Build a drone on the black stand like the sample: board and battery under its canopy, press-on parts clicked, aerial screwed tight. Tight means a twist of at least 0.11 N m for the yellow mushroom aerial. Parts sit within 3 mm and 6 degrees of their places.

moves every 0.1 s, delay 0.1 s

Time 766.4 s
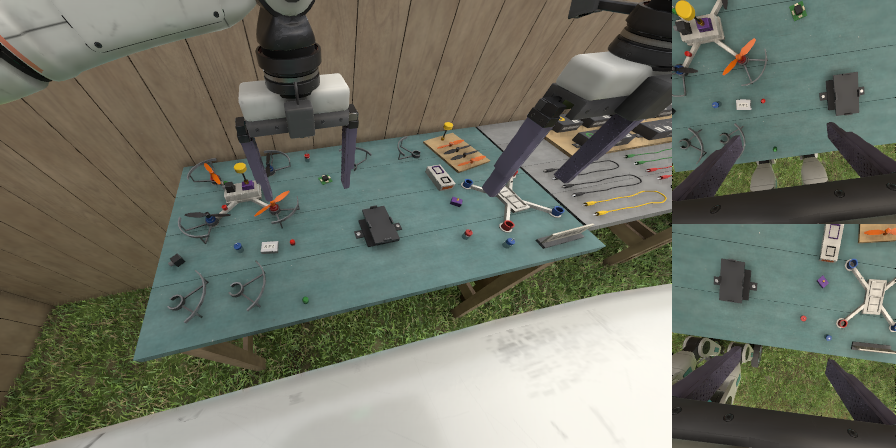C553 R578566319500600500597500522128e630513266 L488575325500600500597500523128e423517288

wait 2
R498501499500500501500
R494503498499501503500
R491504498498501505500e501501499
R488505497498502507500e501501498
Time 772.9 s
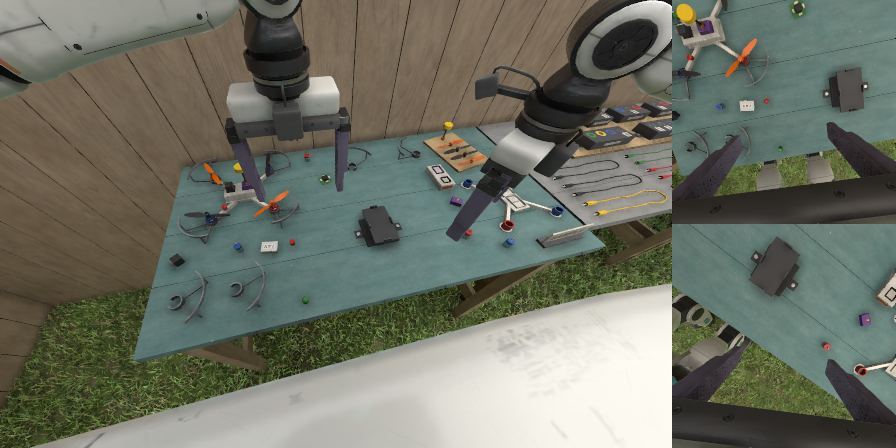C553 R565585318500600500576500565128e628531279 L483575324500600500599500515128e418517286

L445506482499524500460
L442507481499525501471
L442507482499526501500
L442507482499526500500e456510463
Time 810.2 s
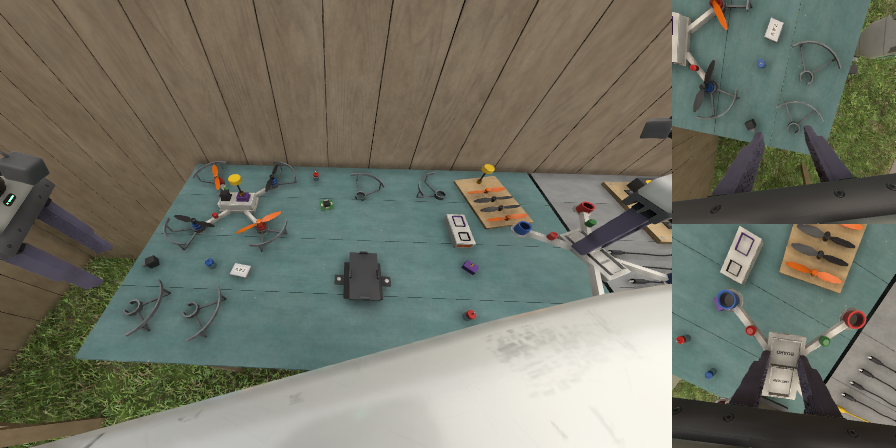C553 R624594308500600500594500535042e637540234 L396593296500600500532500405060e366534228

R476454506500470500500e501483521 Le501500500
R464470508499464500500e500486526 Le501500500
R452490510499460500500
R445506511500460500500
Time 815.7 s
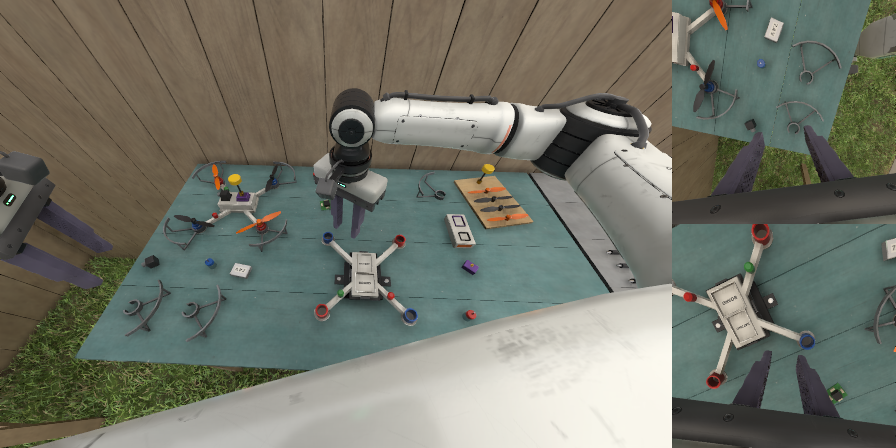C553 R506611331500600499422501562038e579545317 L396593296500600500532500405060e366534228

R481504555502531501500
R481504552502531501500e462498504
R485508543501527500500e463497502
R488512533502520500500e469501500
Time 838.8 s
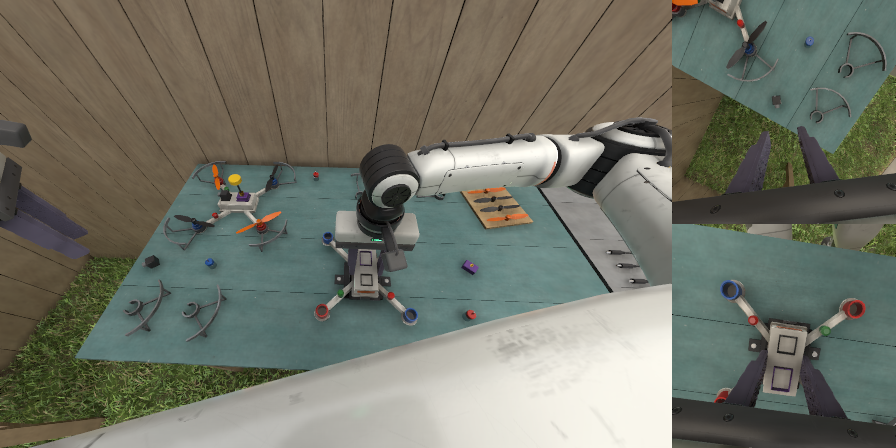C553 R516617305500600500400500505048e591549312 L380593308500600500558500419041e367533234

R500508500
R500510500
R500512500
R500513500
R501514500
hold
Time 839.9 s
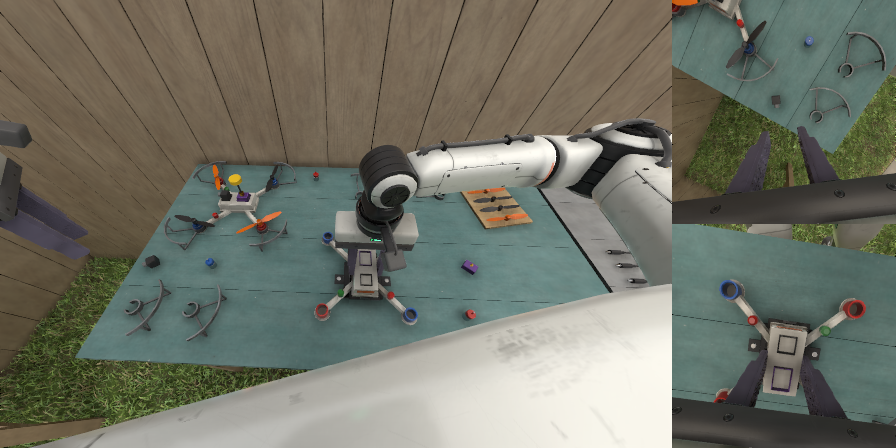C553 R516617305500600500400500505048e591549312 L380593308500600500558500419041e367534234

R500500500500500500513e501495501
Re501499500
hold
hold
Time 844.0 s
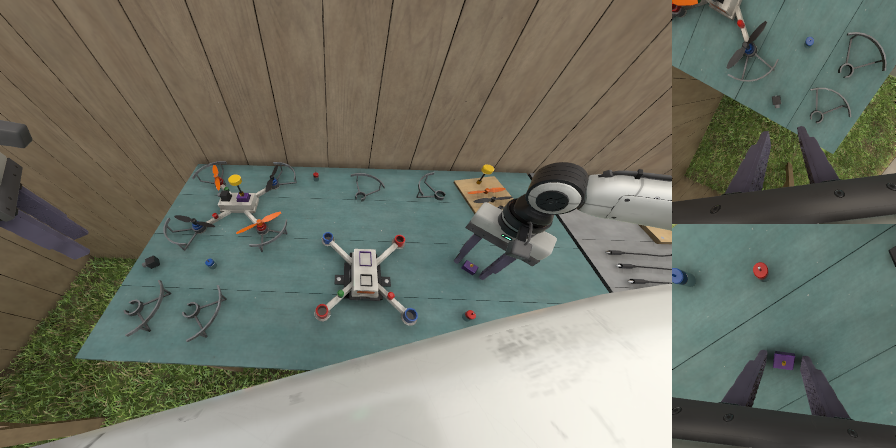C553 R583629312500600500427500568052e635537263 L380593308500600500558500419041e367534234

hold
hold
hold
hold
hold
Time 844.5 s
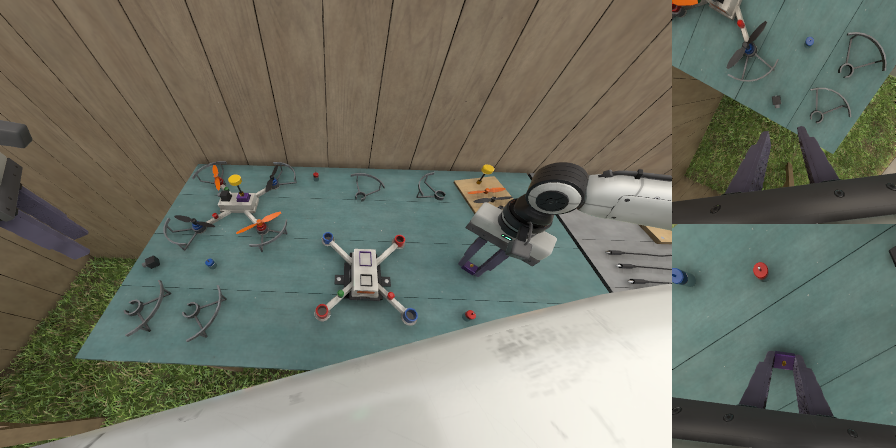C553 R583629312500600500427500568029e635537263 L380593308500600500558500419041e367534234

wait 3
R497488500500501500500
R491475500500504500500
R475472499500511500500
R457474499500518500500
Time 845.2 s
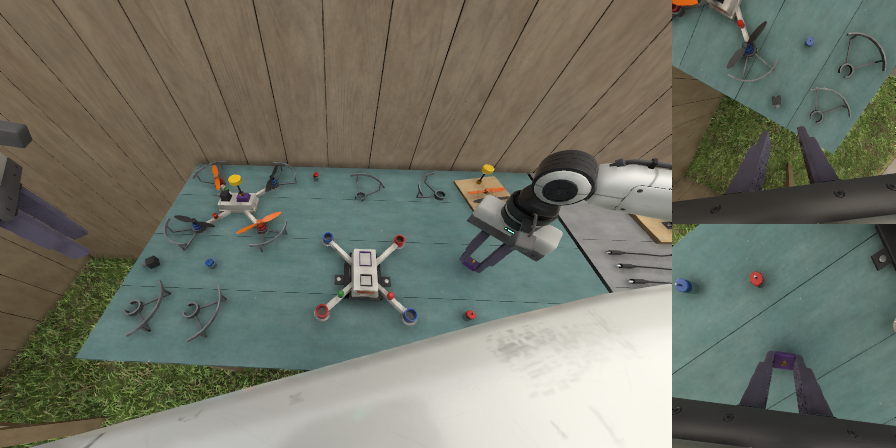C553 R580622312500600500431500572029e635537263 L380593308500600500558500419041e367534234

R445478499500521500500e481510546
R440481498499521500500e475507553
R439481498499521500500
R439482497500522500500
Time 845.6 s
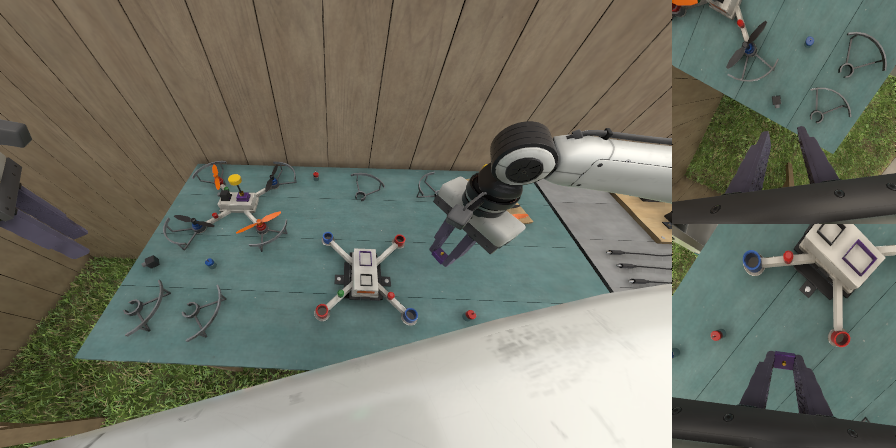C553 R556612311500600500456500590029e627540281 L380593308500600500558500419041e367533234

R439482498500522501500
R439483498500521501500
R443487498500521501500
R451493498500521501500
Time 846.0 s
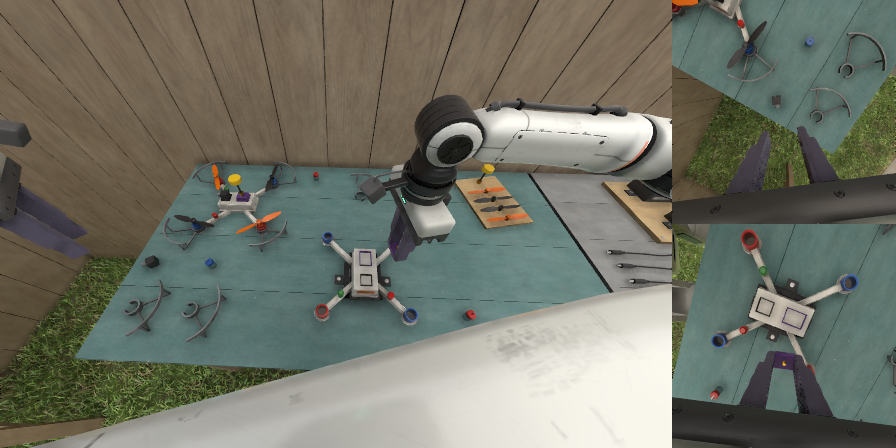C553 R529604310501600500486500599029e607542304 L380593308500600500558500419041e367533234

R469501499500514501500
R486507499500506501500e486500506
R495508499500502501500
R497506500500501500500
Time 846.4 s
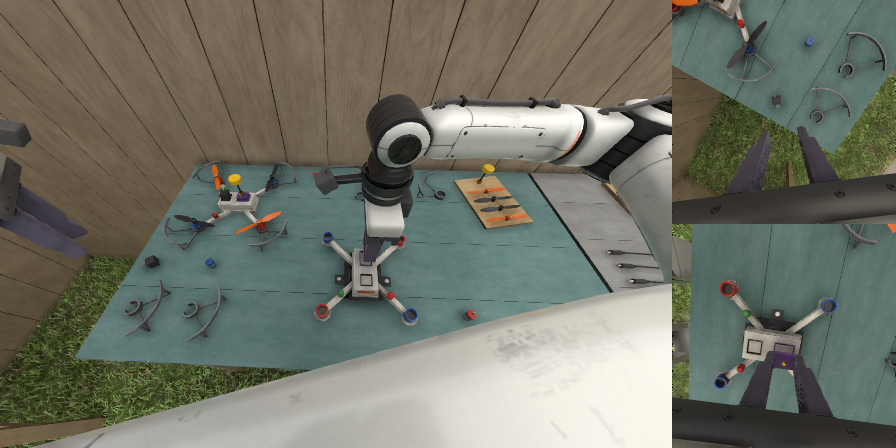C553 R517605310500600500504500600029e592542312 L380593308500600500558500419041e367533234

R498504500
R499502500
R500501500
hold
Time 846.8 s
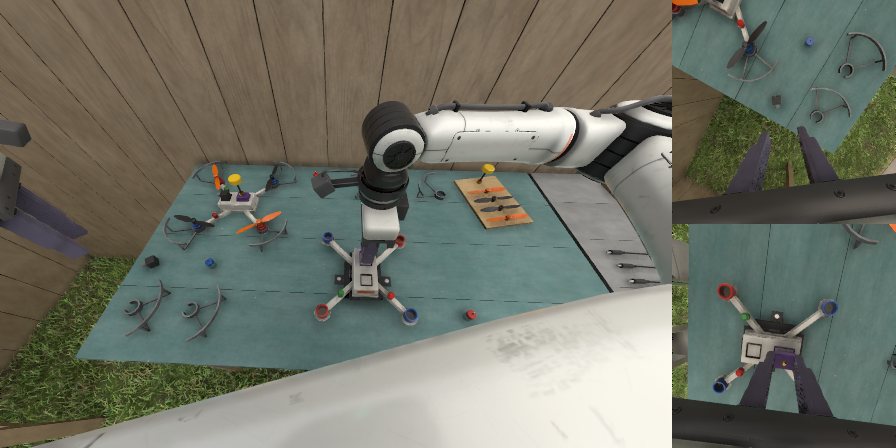C553 R517607310500600500504500600029e591543313 L380593308500600500558500419041e367533234

hold
R500501500501500501500
R500503500
R501504500501500501500
R501504500
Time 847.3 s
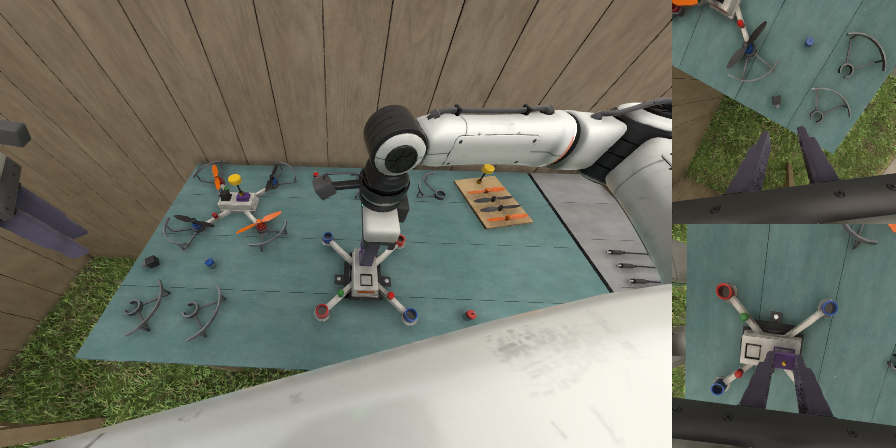C553 R517607310499600501504499600029e592543312 L380593308500600500558500419041e367533234

R501503500
R500503499
R499504499
R499505500
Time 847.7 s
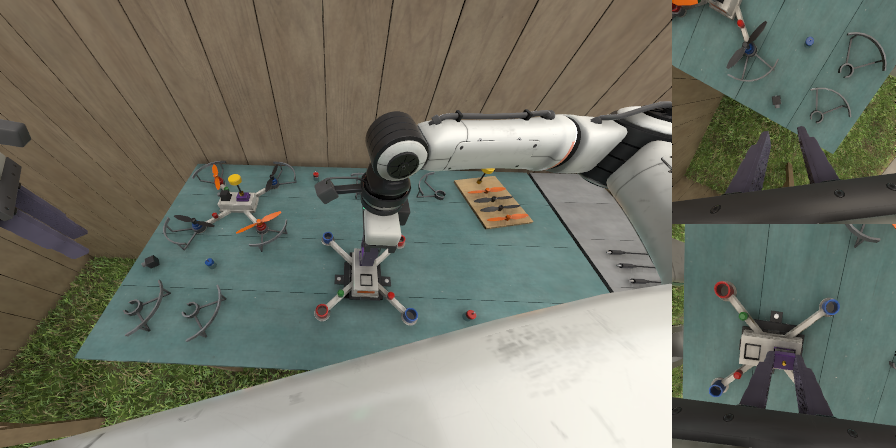C553 R517609310499600501504499600029e593544312 L380593308500600500558500419041e367533234

R500505500
R500505500
hold
hold
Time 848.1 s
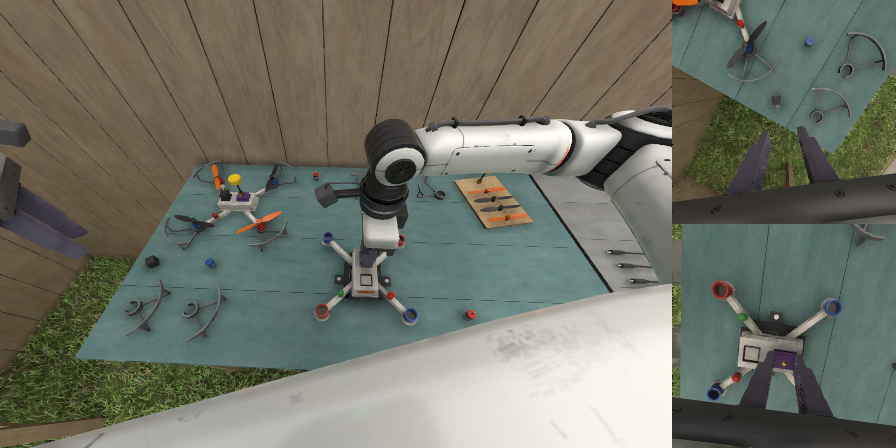C553 R517611310499600501504499600029e593545312 L380593308500600500558500419041e367533234

hold
R501504500
R501506500
R501508500
R501510500
R501513500
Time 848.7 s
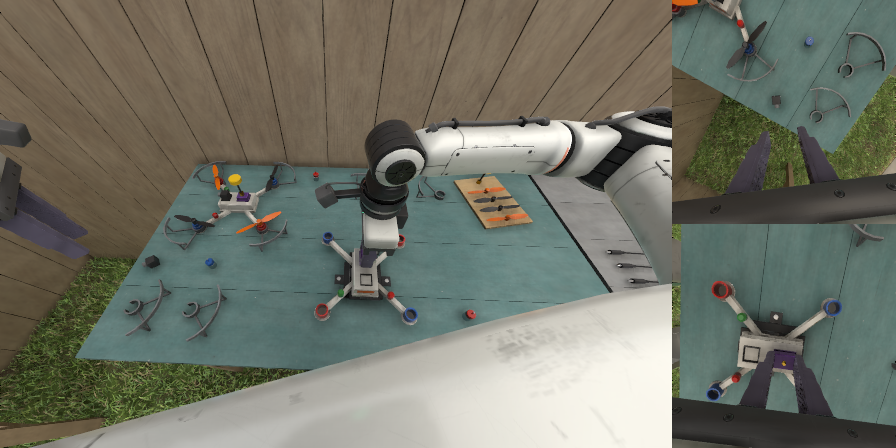C553 R517611310499600502504498600029e593546312 L380593308500600500558500419041e367534234

R501514500
R501514500
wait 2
R501507500
R501501500
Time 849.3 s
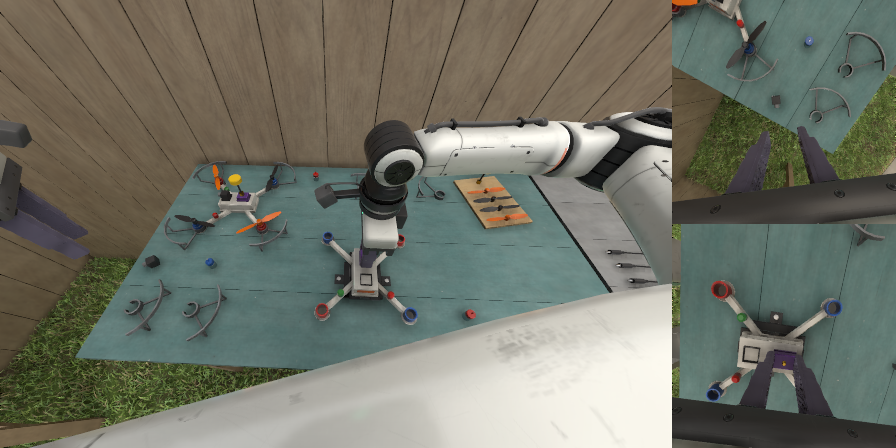C553 R517611310499600502504498600029e593546312 L380593308500600500558500419041e367534234

R501500500
R501500500501500500513
hold
hold
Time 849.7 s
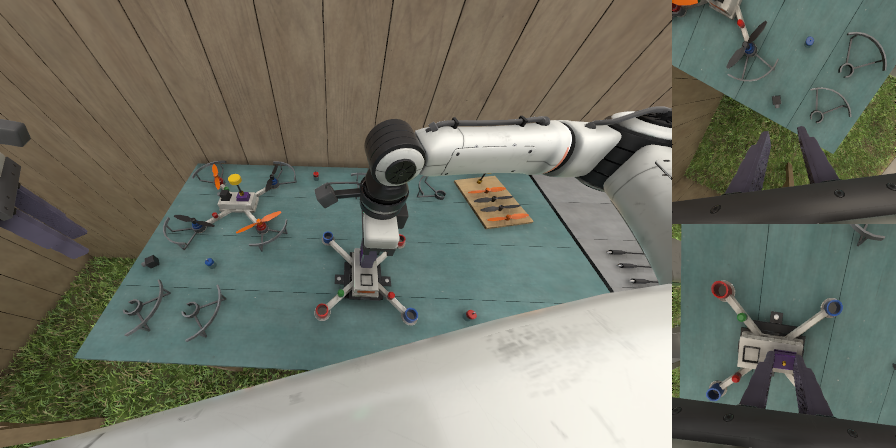C553 R517611310499600502504498600029e593546312 L380592308500600500558500419041e367533234

hold
hold
hold
hold
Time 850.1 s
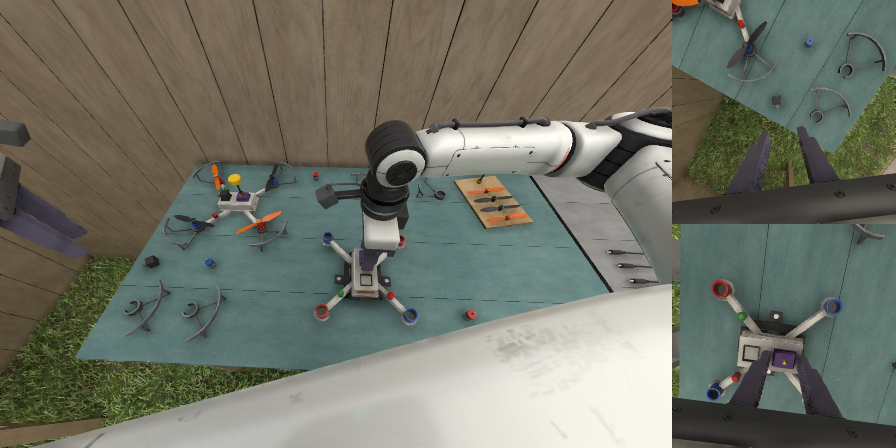C553 R517611310499600502504498600042e593546312 L380593308500600500558500419041e367533234

hold
R499488500
R502476502500502500512
R512472510500506500500
R525476519500511501500
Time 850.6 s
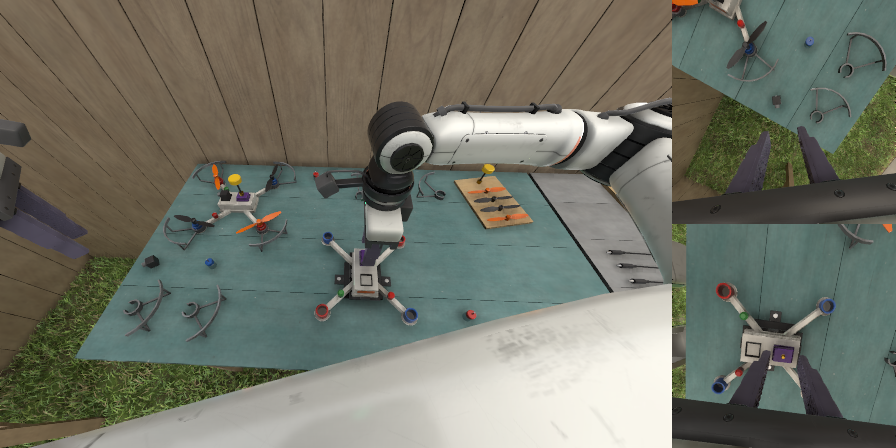C553 R518604311499600502507498600042e593543312 L380593308500600500558500419041e367533234

R537486528500518501500
R544495534500522501500
R547500537500523502500
R548501537500522502500e529496475
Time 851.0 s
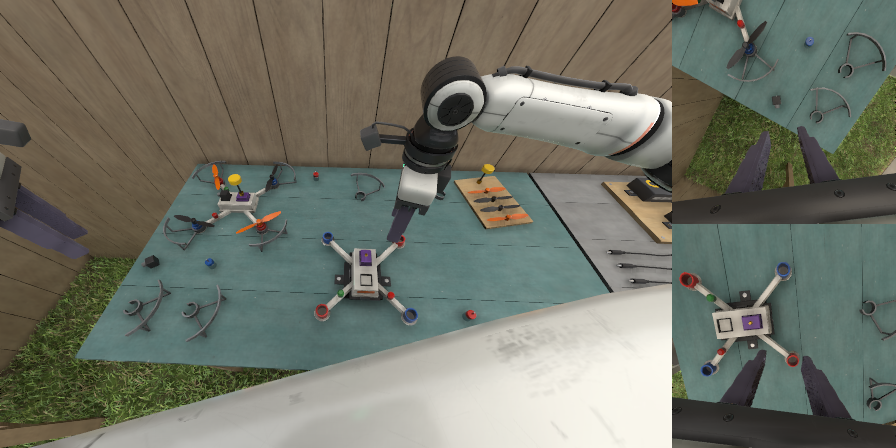C553 R534599324497600503534499594054e606540304 L380593308500600500558500419041e367533234

R548501537500521501500e525495477
R548500538501520501500
R548500538502520500500
R548501538502521500500
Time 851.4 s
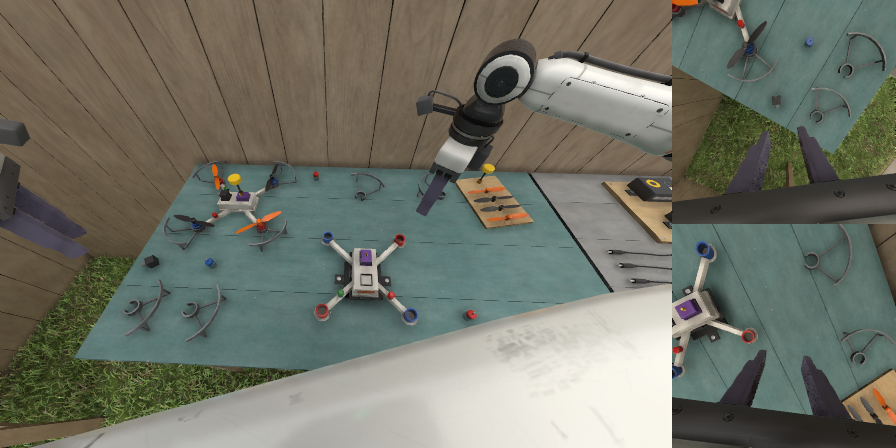C553 R556599340496600504562500578054e618538294 L380592308500600500558500419041e367533234

R548501538501521501500
R548501537501521501500
R548500537502521500500
R548500538502520500500e498496503
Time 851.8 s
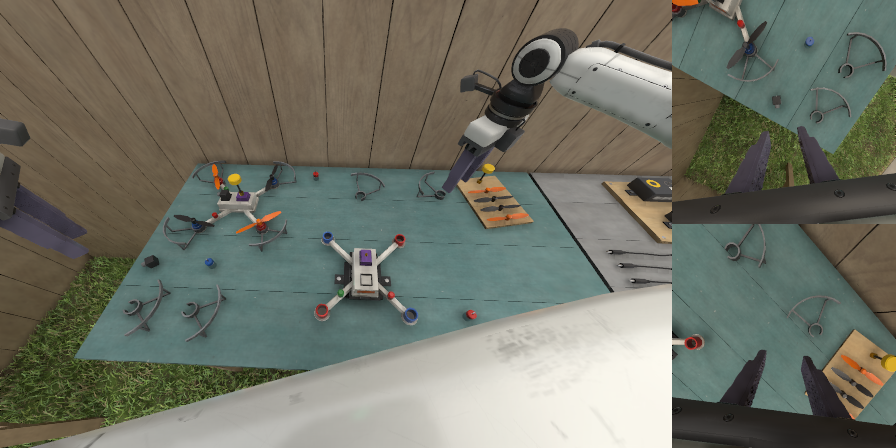C553 R577599356496600506584500555054e621539290 L380592308500600500558500419041e367533234

R548501538502520500500
R547500538502521500500
R547501538502521500500
R546501538502521499500
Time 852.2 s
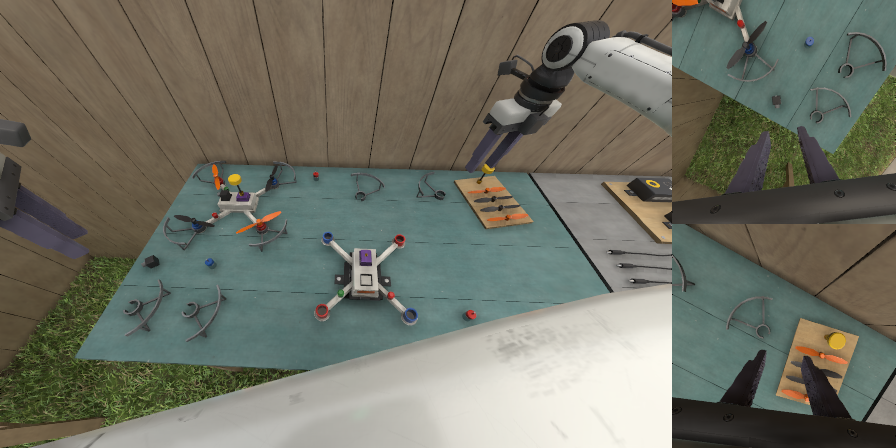C553 R599600373497600509597501526054e619538293 L380593308500600500558500419041e367533234

R541505533502519499500
R532509527502517499500
R520513518502512499500
R509515510502505499500
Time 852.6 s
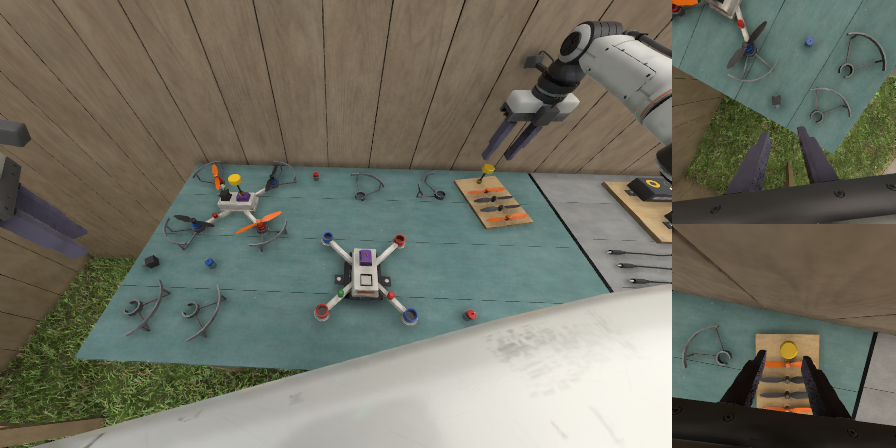C553 R615603385499599511600501498054e609539302 L380593308500600500558500419041e367533234

R503510504
hold
R499500501
hold
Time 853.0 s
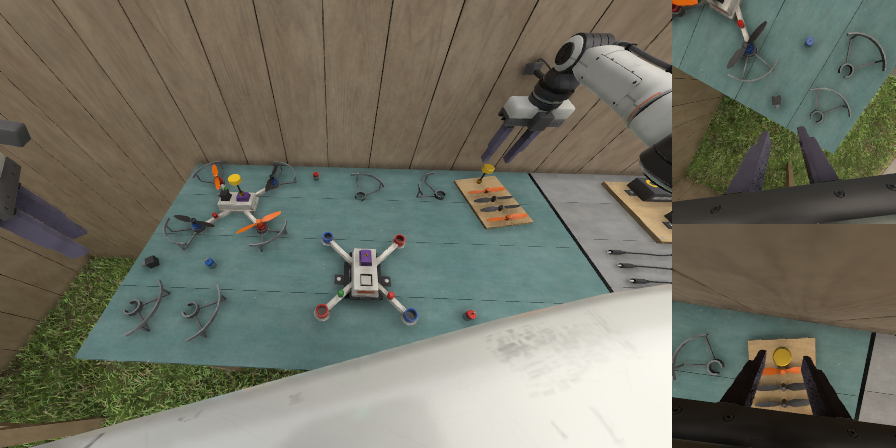C553 R617606387500599512600500496054e606540304 L380593308500600500558500419041e367533234

R499501501500501500500
R498506500
R498512500
R499516500
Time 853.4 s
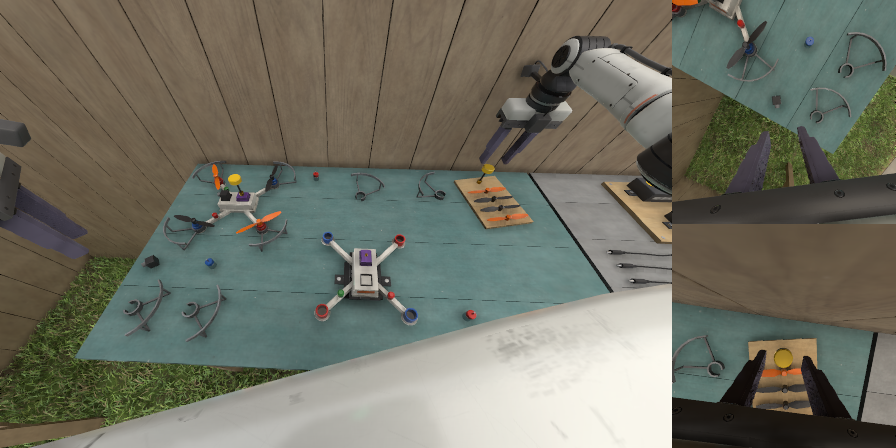C553 R616608387501599512600500495054e606541304 L380593308500600500558500419041e367533234

R499516501
R499514500
R499510500
R500505500
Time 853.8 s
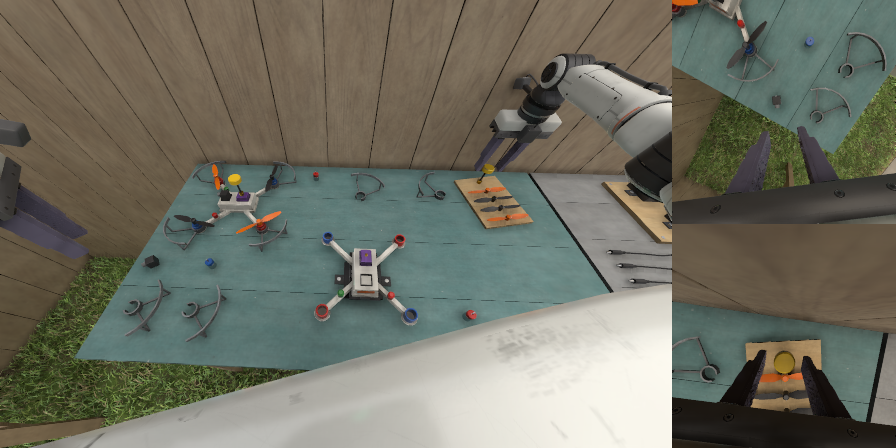C553 R616614387501599512600500495054e606543304 L380593308500600500558500419041e367533234

hold
hold
R500500500500500500466
hold
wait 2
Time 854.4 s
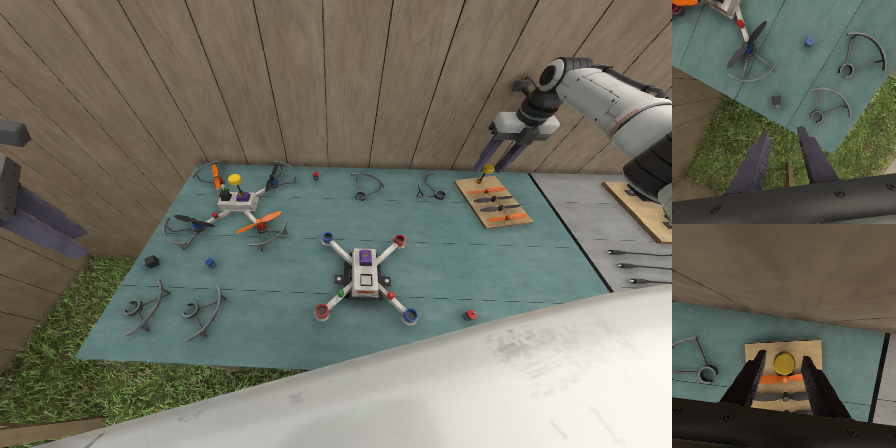C553 R616615387501599512600500495054e606544304 L380593308500600500558500419041e367533234

hold
hold
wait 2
R498488499500498500500
R495476497500494500500
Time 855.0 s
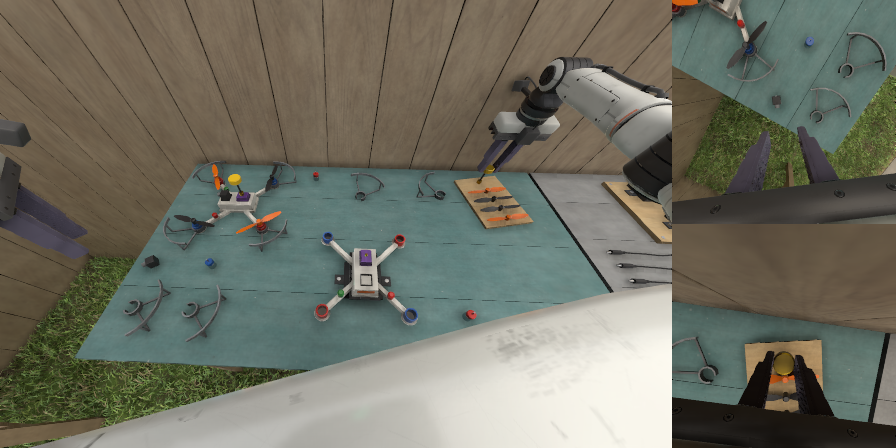C553 R616615387501599512600500495030e606544304 L380593308500600500558500419041e367533234

R488474491500486500500e515486490
R480479484500477500500e520491485
R476487481499468500500e517497485
R475493481499460500500e513498487
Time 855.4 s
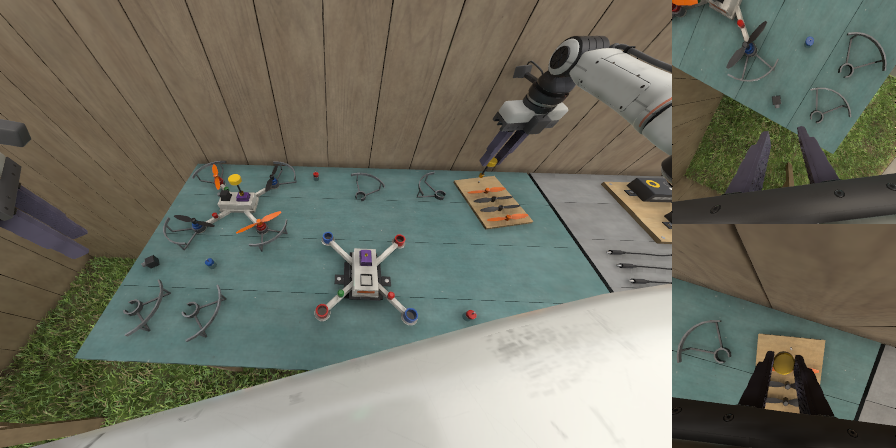C553 R611605383499599513599499516030e612540299 L380593308500600500558500419041e367533234

R471494478499457500500
R466493474499457501500
R464493472500457501500
R464493472500457501500
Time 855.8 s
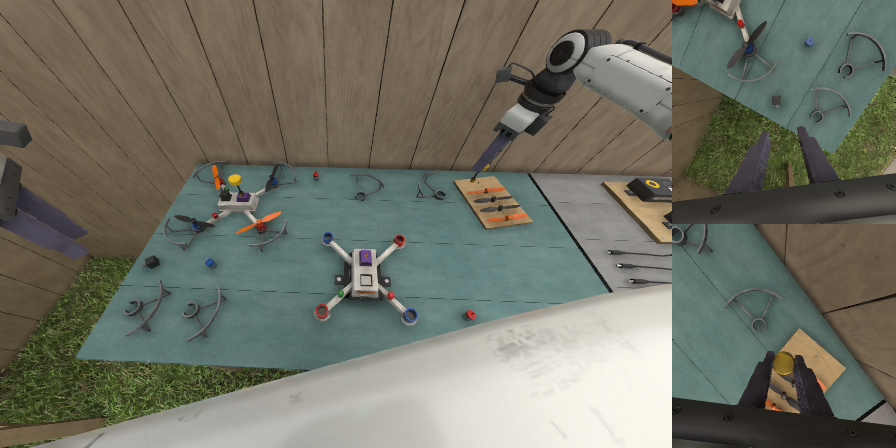C553 R598602373492599509570499571030e618540294 L380593308500600500558500419041e367533234

R464493472499457500500
R464493471499457500500
R465493471499457500500e500495501
R466493472499457501500
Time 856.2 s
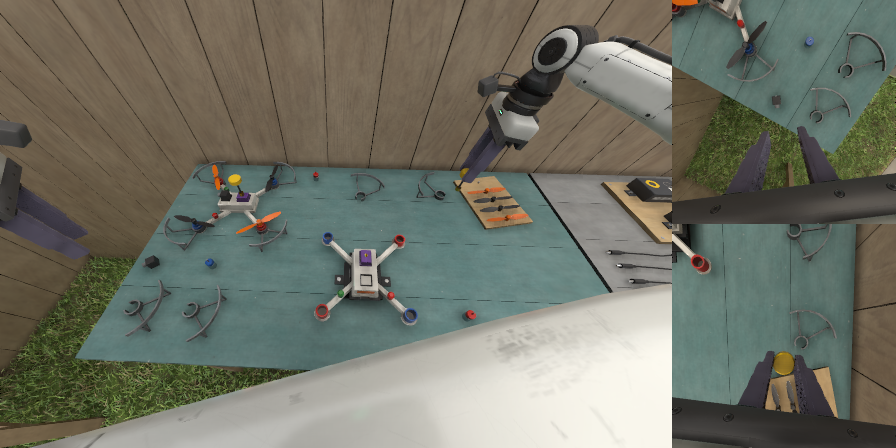C553 R582599361488599502512499599030e620540291 L380593308500600500558500419041e367533234

R465492472499457501500
R465493472500457500500
R466493472500457500500
R466493472499457500500
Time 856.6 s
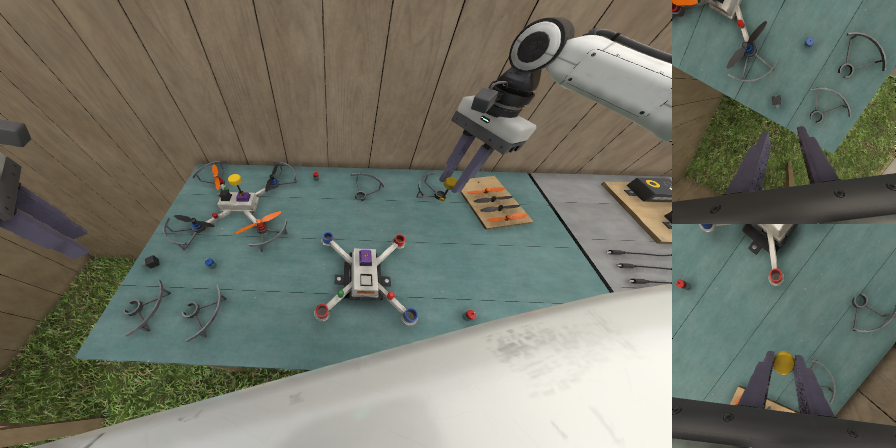C553 R567596348490599494448500586030e618538293 L380593308500600500558500419041e367533234

R466492472499457500500
R467492473499457500500e486498514
R467493473499458501500e484496515
R466494473499458501500e480497517
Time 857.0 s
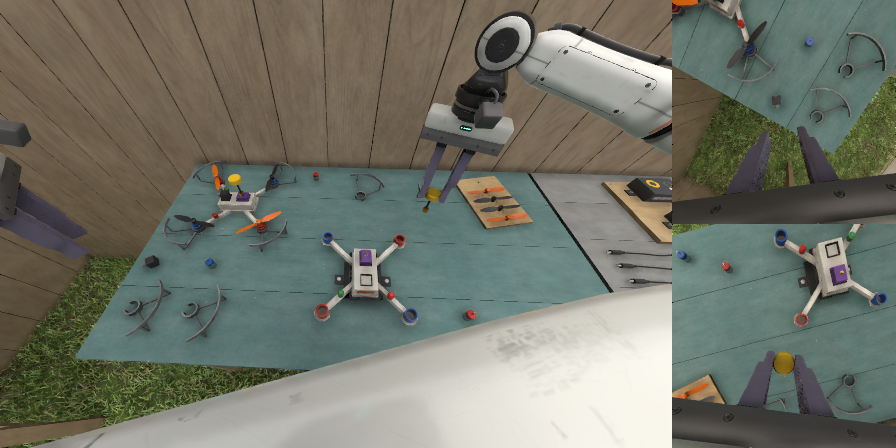C553 R552592336496599489407500536030e613538298 L380593308500600500558500419041e367533234

R467493473500457500500e479498517
R466492473500457500500e475495519
R466493473499457500500e474488517
R467493475499457500500e474483516
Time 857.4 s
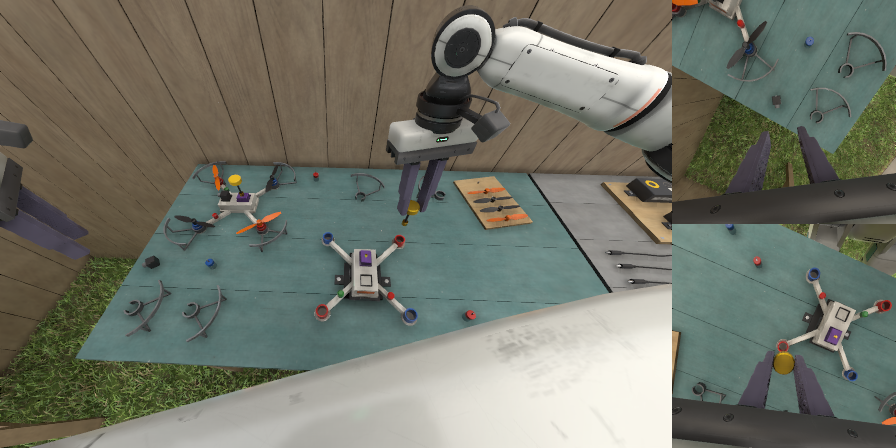C553 R537589324504599489404501471030e603536306 L380593308500600500558500419041e367533234

R471493479499458501500e475481513
R476496482499459501500e476489511
R479500484500465500500
R481504485500473500500
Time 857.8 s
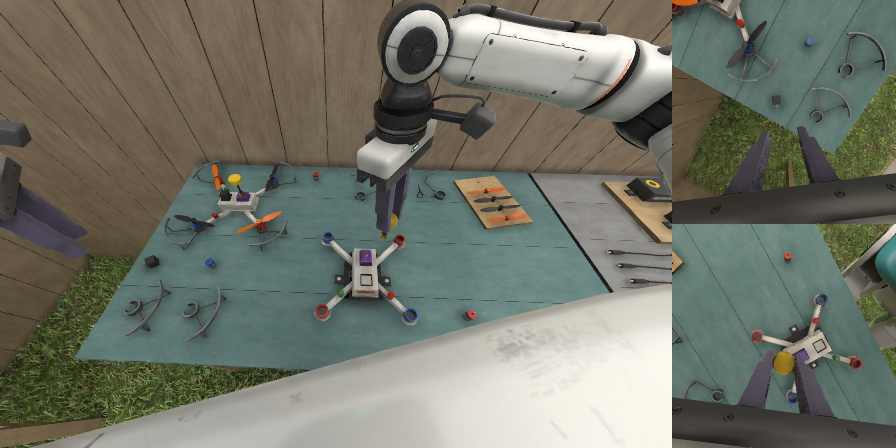C553 R524587315510599493441500419030e592530313 L380593308500600500558500419041e367533234

R486507490500484501500
R493509495500492501500
R497508497499495500500
R498506498499497500500
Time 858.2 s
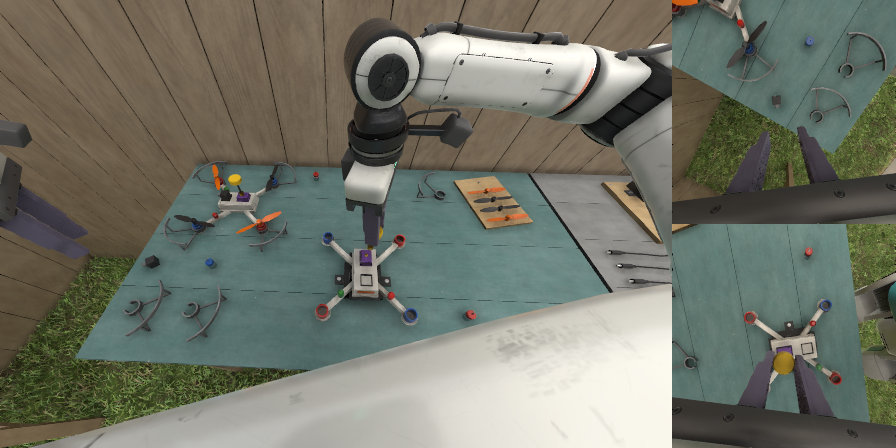C553 R518590310512599496466500406030e585531315 L380593308500600500558500419041e367533234

R498503499
R499502500501499500500
hold
R500500500500500500500
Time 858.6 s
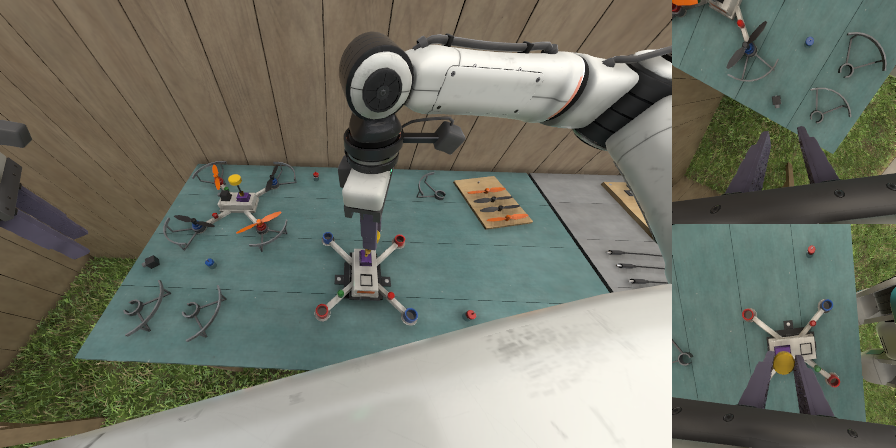C553 R517591310512599496470500405030e584532316 L380593308500600500558500419041e367533234

R500500500
hold
hold
R500504501
R499508501
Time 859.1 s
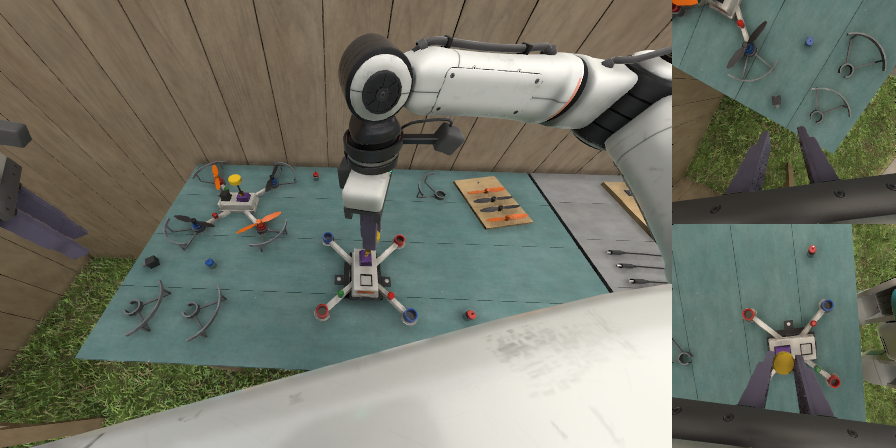C553 R517592309512599496470500405030e584532316 L380593308500600500558500419041e367533234

R499509501
R500507500
R500506500
R500506500
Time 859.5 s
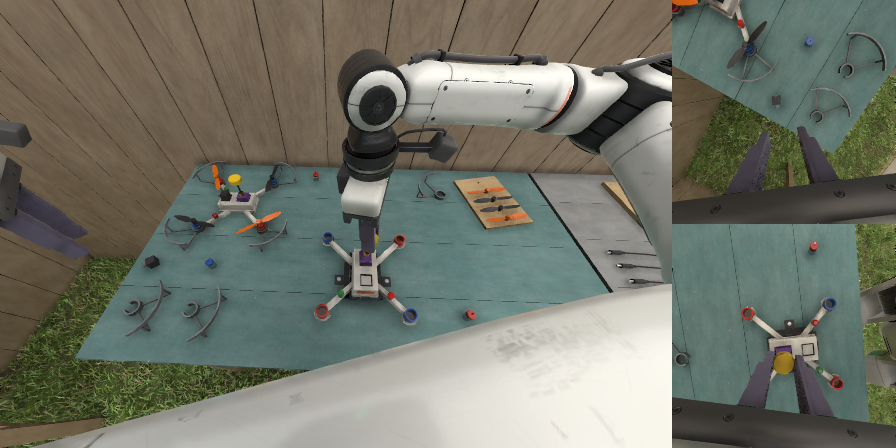C553 R517595310512599496470500405030e584534316 L380593308500600500558500419041e367533234

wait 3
R500501500
R500500500500500500520
hold
hold
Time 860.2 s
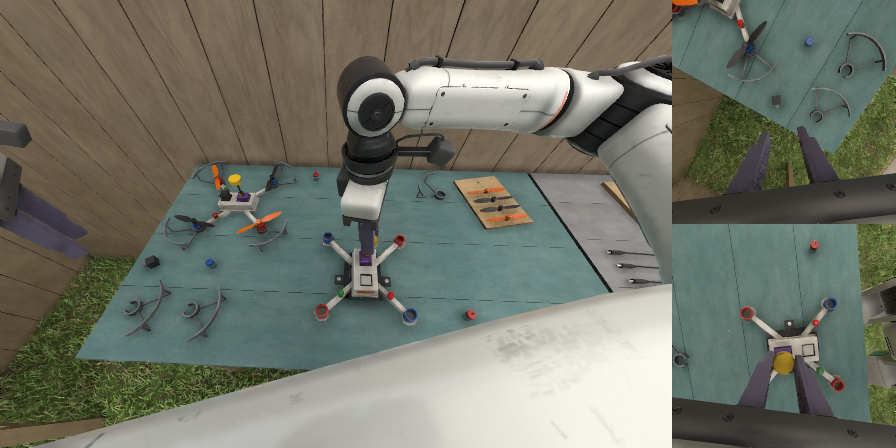C553 R517596310512599496470500405030e584535316 L380593308500600500558500419041e367533234

hold
R500500500500500501500
R499500500501500504500
R499501500502500508500
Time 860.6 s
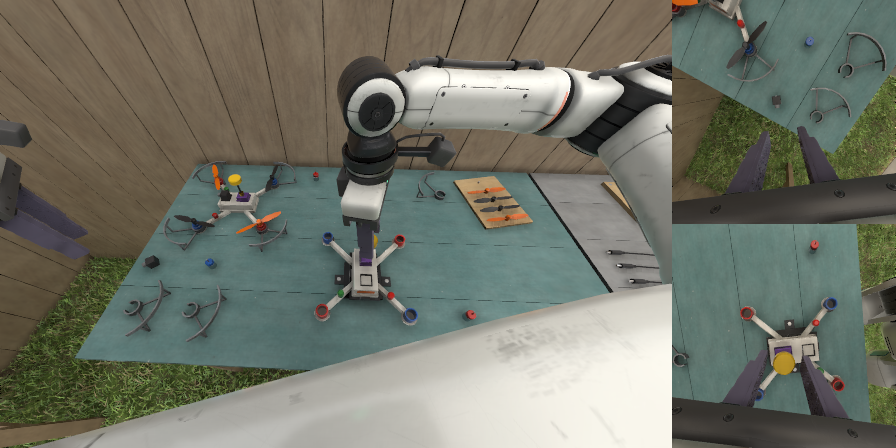C553 R517596310512599496470500405050e584535316 L380593308500600500558500419041e367533234

R499501500502500508500
R499500501502500507500
hold
hold
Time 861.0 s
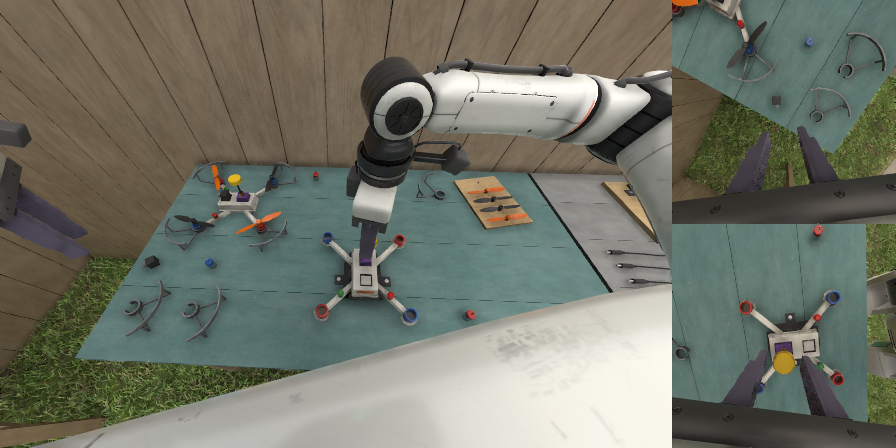C553 R517596310501600499470500405050e591536313 L380593308500600500558500419041e367533234

hold
R500500500500491500500
R500500500500483500477
R500501500500487500500
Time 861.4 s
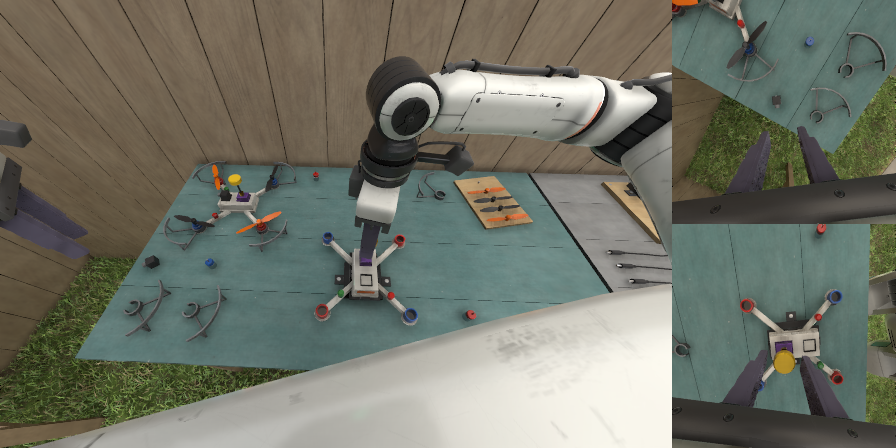C553 R517596310500600500475500403050e591536313 L380593308500600500558500419041e367533234

hold
R500500500
hold
hold
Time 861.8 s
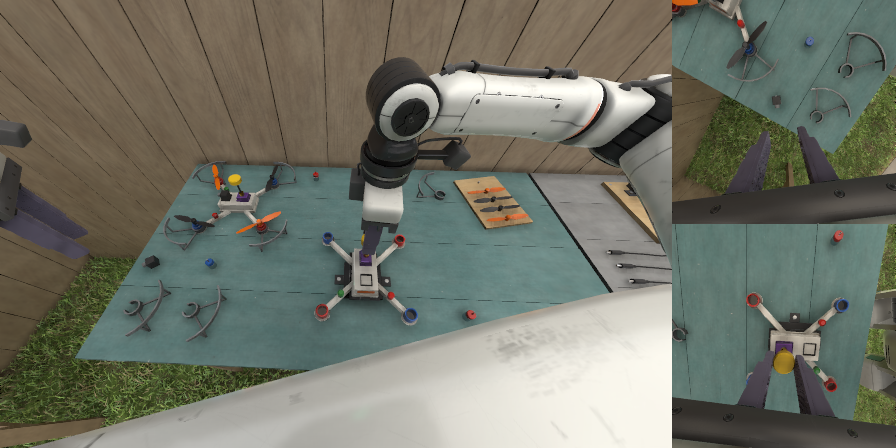C553 R517596310500600500486500401031e591537313 L380593308500600500558500419041e367533234

R500500500500500500495
hold
R500501500
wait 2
R500501500500523500500e502497500
R500501500500546501500
R500501500500554501500
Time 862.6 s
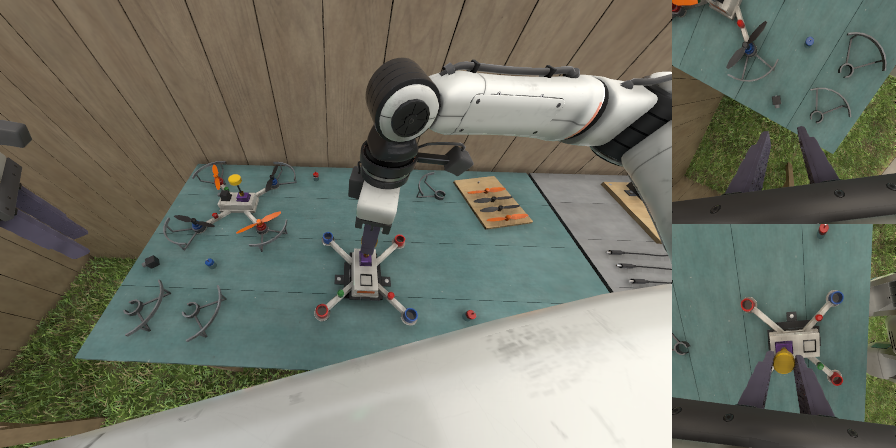C553 R517596310500600500463500407031e591536313 L380593308500600500558500419041e367533234

R500501500500555500500
R500501500500555500500e500498501
R500501500500555501500
R500501500500555501500
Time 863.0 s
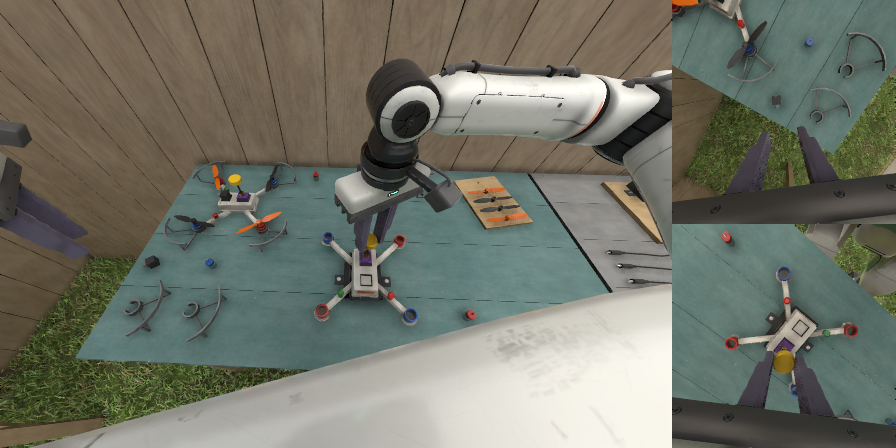C553 R517597310500600500407500464031e591536313 L380593308500600500558500419041e367534234

R499501501500555500500e500496500
R499501501500555500500
R500501500500555501500
R500501501501555501500
